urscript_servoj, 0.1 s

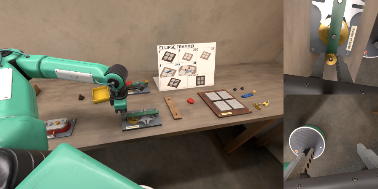R joints 18 129 13 105 -43 108 -159, 340 -449 1261, 0 0 -100, 0 -100 0, 110. L joints 110 63 -105 137 -82 85 -166, 393 250 919, 0 0 -100, -85 -52 0, 24. Torso joints 534. Base. Head 24 41. Camera 129 34 1332, 68 31 -66, 41 -91 0
servoj([0.3219, 2.2512, 0.2287, 1.8252, -0.7461, 1.8848, -2.7824]) # right
rq_move(0) # right
servoj([1.9142, 1.0918, -1.8356, 2.3866, -1.4355, 1.4861, -2.8922]) # left
rq_move(200) # left
set_torso([0.534])
set_base([0.000, 0.000, 0.0000])
set_head([0.4208, 0.7213])

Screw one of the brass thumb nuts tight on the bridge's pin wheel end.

servoj([0.3211, 2.2514, 0.2289, 1.8250, -0.7462, 1.8845, -2.7825]) # right
servoj([1.9120, 1.0896, -1.8355, 2.3842, -1.4365, 1.4849, -2.8971]) # left
rq_move(223) # left
set_base([0.000, 0.000, -0.0002])
set_head([0.4197, 0.7211])
